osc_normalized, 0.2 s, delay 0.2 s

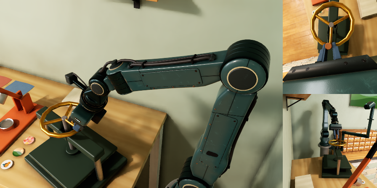R 260 248 259, 34 32 -89, 68 -73 0, 17. Camera -295 286 843, 69 -29 -66, -39 -92 0

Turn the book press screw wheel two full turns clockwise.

[0.000, -0.002, 0.088, 0.000, 0.000, 0.000, 0.04]
